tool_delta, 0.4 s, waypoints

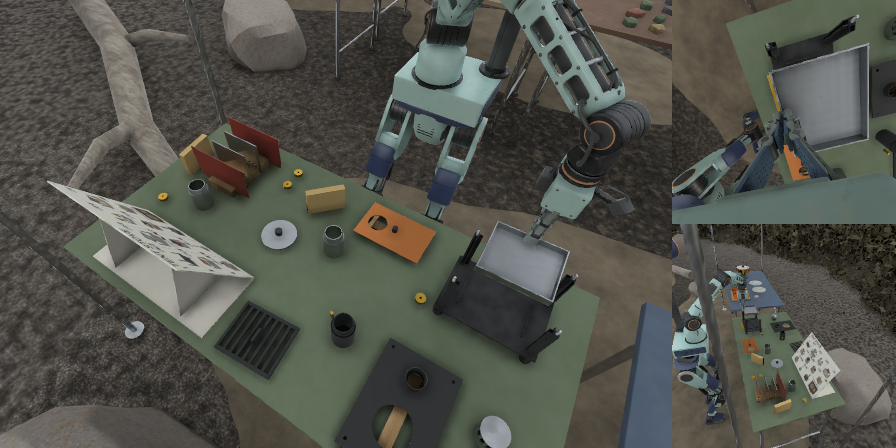R 417 634 450, 1 100 1, -54 1 -84, 2. Base. Camera 866, 0 80 60, 100 0 0

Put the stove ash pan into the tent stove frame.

R509511615496499500498 B500500500
